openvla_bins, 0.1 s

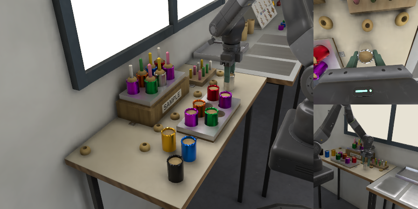R 306 -116 1254, 7 86 50, 52 -46 72, 45. Base. Camera 607, -7 -86 -50

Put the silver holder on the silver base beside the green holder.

125 123 116 128 128 128 90 128 128 128
